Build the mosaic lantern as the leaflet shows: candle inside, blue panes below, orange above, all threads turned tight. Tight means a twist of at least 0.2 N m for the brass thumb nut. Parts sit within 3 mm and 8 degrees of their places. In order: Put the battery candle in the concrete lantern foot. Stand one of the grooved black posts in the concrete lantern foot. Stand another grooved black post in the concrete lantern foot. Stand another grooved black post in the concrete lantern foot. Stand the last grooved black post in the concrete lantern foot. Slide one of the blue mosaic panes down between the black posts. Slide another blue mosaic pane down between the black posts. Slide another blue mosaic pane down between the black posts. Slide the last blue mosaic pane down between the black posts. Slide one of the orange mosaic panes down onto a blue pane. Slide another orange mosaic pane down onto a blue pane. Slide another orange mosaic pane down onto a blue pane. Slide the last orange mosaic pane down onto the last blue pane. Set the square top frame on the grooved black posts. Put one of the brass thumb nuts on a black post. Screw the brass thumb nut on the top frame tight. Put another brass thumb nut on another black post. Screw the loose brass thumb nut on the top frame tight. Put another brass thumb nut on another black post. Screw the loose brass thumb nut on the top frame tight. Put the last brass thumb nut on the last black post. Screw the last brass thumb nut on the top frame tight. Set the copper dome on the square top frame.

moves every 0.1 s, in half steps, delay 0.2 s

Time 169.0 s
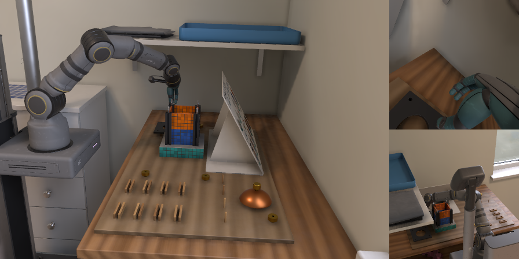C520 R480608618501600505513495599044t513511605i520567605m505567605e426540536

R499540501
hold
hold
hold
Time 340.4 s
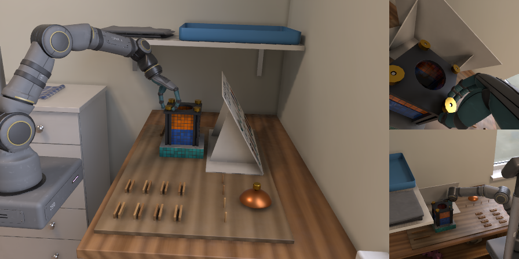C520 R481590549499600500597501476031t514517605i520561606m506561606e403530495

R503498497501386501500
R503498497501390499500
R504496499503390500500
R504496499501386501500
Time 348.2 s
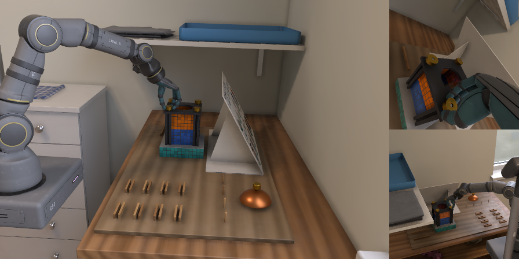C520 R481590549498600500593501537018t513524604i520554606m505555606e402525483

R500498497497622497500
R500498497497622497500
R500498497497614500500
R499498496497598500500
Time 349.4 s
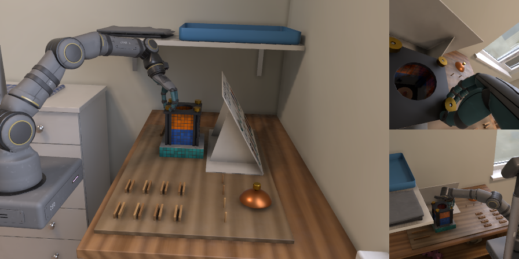C520 R481590549499600500574500433024t514521605i520556606m505557606e409540507

R499498499501380501500t499498500
R499498499501380501500m500501499
R499498499503382500500i500500499
R501498499503386500500
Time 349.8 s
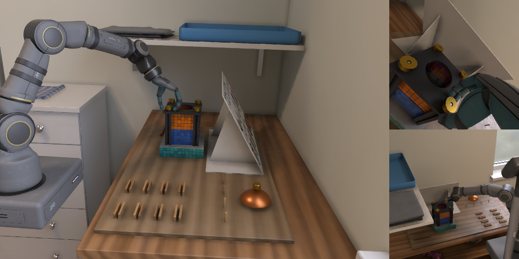C520 R480590549499600499600501503033t513517605i520562606m505562606e402528492

R504498499503390500500
R506498497501388501500
R504498499501384501500
R503496500503380503500
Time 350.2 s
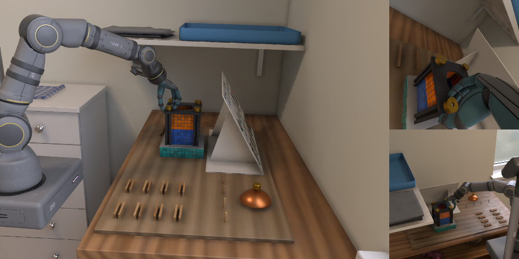C520 R480590549500600499573501569032t513517605i520562605m505562605e404525481

R501496501506378503500
R501496499504378504500
R503498497503384503500t500504500i500498500m500497500
R501500496501402501500t500505500i500496500m500496500
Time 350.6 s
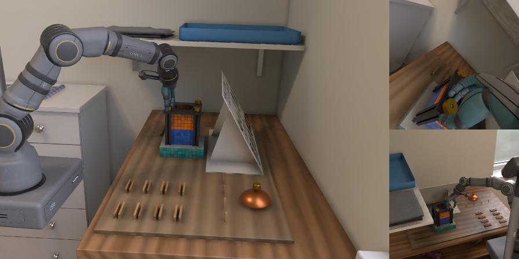C520 R480590549501600499504501600032t513517605i520562605m505562605e418531476

R500500497501424501500t500505500m500496500
R500500497501454501500t500505500i500496500m500496500
R500500497499478501500t499500500i500496500m500496500
Rt500499499i500496500m500496500
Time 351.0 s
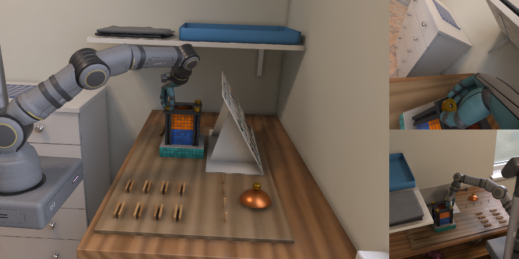C520 R481590549500600500447500585024t513521605i520558605m505558605e433546482

Rt500499499i500496500m500495500
Ri500496500m500501500
Rt500499500i500496500
Rt500502500i499500500m500498499
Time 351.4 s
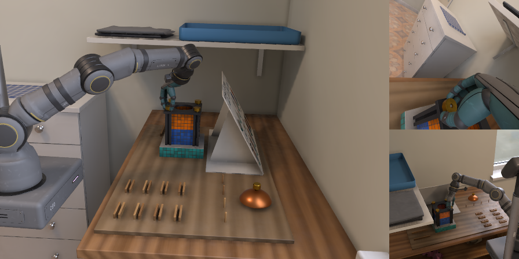C520 R481590549500600499442500582021t513520604i521553605m505555605e435551485

R501498499501506499500t500506499i499498499m500495499
R501498499501528499500t500505499i499499499m500496499
R500498497500556500500
R500498497500586500500t500505499i499498499m500497499
R500498497500604500500t500506499i499497499
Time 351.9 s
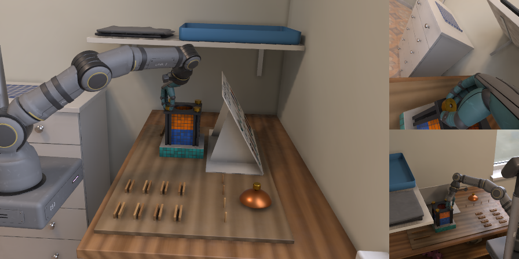C520 R481590549500600500451500587020t513522604i520553605m506554605e433548483

R500498497500614500500t501507499m500496499
R501498496500618500500
R501498496501618499500i500497499m499495498
R500498497500618497500t502508498i500496499m499494498
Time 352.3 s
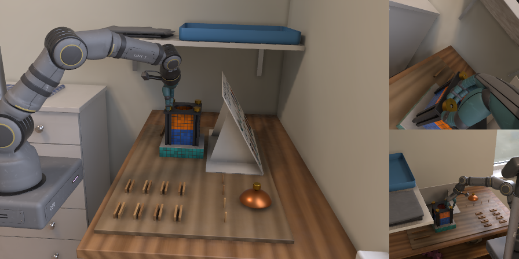C520 R481590549499600499516501599019t512522604i520553605m506555605e421533476

R500498497499614499500t501508498i499495499
R500498497499610499500m500493498
R500498497499610499500
R500498497499614499500m500493497
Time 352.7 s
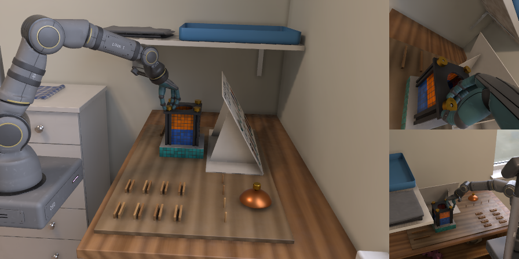C520 R481590549499600500579501562019t513524604i520554605m505555605e405525480

R500498497497618497500t500507498
R500498497497618497500
R500498497497604497500
R497498497497584497500t500506499i500496499m500495498
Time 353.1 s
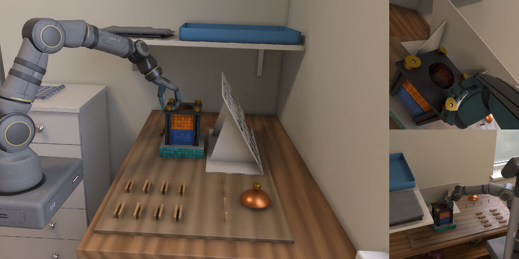C520 R481590549499600501600501493019t513523604i520554605m506555605e402527490

R497498497499550499500t500503500i500499500m500498500
R497498497499516499500t501500500i500501500m500501500
R499498499499478501500t500499500i500502500m500501500
R499498499499446501500t500498500i499502500m500502500
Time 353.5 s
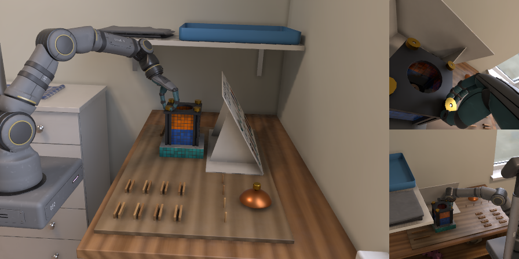C520 R481590549500600500585500448020t513522604i520554605m506555605e405534501

R500500497499416501500t499498500i499502500m500502500
R499500499500394500500t499496500i500504500m500504500
R500500497501384501500t500497500
R499498499501384501500t500498500
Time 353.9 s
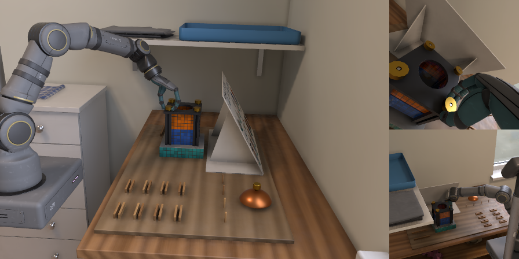C520 R481590549500600499599500483024t514520604i520557605m506557606e403530495

R501498499503388500500i500502500m500502500
R501498499503392500500
R503498497503390500500
R504496499501384501500
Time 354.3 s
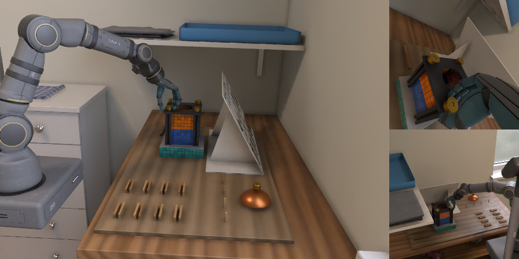C520 R480590549499600499584501554030t513518604i520560605m506561605e402525483

R503496500503380503500t499499500
R503496500503378503500e592554490
R500498500504376501500
R500498500504376501500
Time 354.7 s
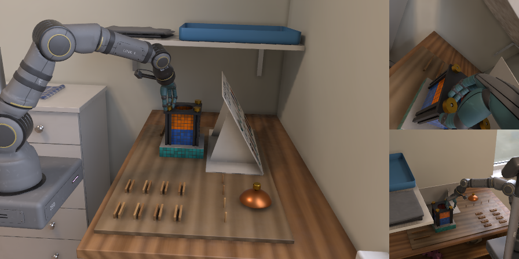C520 R480590549500600498526502596031t513518604i520561605m506561605e413528477

R501500499503388503500t500505500i500495500m500494500
R501500496501408501500
R500500497500436500500i500494500m500494500
R499500496500466500500t500501500i500494500m500494500
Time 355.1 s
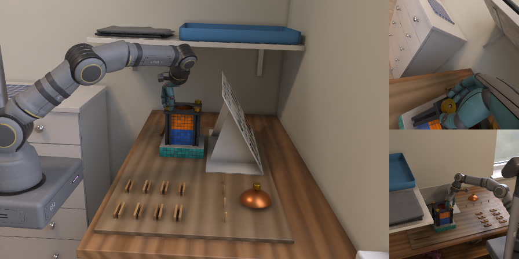C520 R481590549500600500452500588027t513519604i520559606m506559606e431543481

R499500499499486501500t500498500i500494500m500494500
R500498497t500501500i500499500m500499500
Rt500506499i500498499m499498499
Rt501511498i499497499m499497498
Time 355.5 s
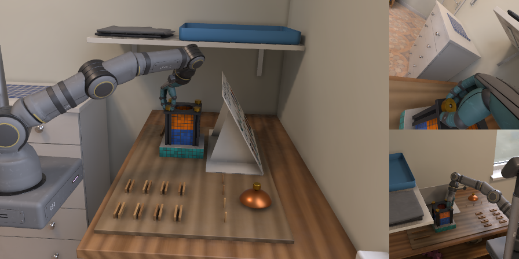C520 R481590549500600500434500575021t513520604i520554606m506553606e436555489

Rt501512497i499495498m500495497
hold
R500498497500514500500t501507498m500495498
R500498497500538500500
R497496497501568499500
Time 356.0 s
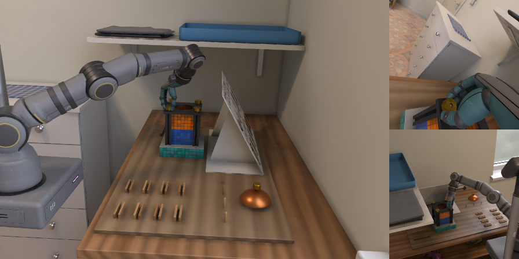C520 R481590549499600500434500575019t513523604i520554605m505554605e436556489

R497496497500594497500t501509499i499494499
R499498496499610499500t501510498
R500498497500618500500t502512497m500494498
R500498497500620500500i499494498
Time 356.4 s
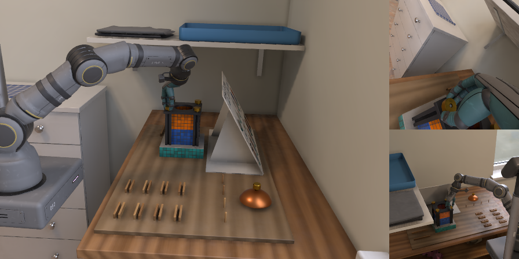C520 R481590549500600500466500594019t512522604i520554605m505553605e429542479

R499498496501620499500t504511497
R499498496501616499500
R499498496501612499500
R499498499500610500500
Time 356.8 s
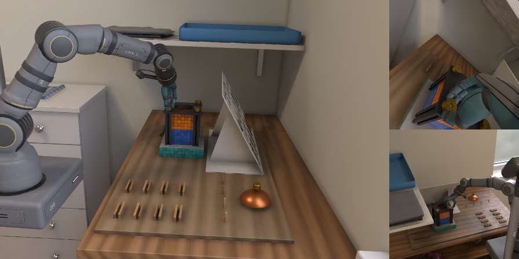C520 R481590549499600499540501592018t511523604i520554605m505554605e413528477

R499498499499610499500
R499498499499608499500
R499498499500596497500
R499496499500576497500
